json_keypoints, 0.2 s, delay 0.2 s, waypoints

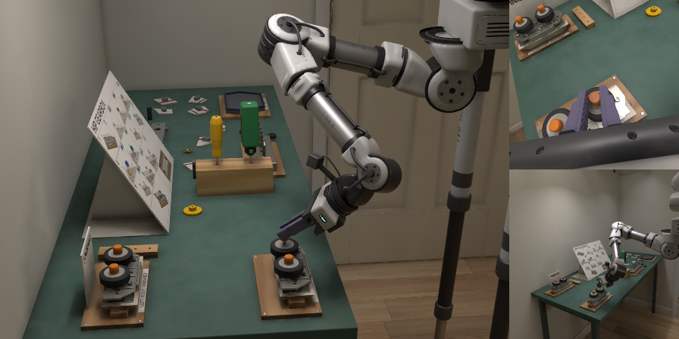R 606 206 105, 73 -27 -63, -35 -94 0, 17. Base. Camera 750 1412 781, -6 -91 -41, -100 8 -1
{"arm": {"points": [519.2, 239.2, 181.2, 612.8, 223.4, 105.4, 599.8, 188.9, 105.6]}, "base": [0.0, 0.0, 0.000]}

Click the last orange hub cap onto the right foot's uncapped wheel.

{"arm": {"points": [519.3, 239.1, 174.1, 609.9, 215.5, 98.3, 602.9, 196.8, 98.4]}, "base": [-0.1, -0.4, 0.000]}
